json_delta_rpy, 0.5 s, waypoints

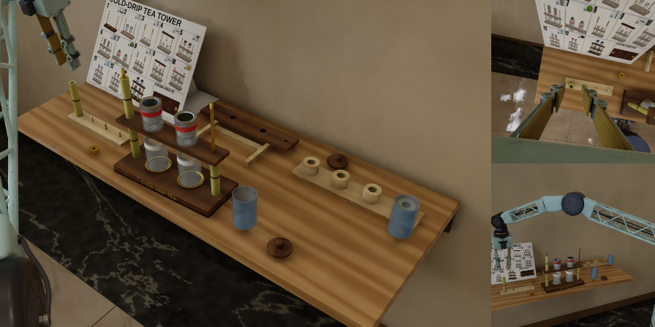R 939 624 206, 14 -5 -99, -21 -98 2, 43. Base. Camera -164 -387 957, 72 30 -63, 39 -92 0

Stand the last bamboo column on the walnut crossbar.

{"arm": {"position": {"x": 2.1, "y": 3.1, "z": -80.9}, "rotation": {"roll": 0.5, "pitch": -1.7, "yaw": 0.1}, "grip": 0.25}, "base": {"forward": 0.1, "left": 0.0, "turn_left": 0.0}}
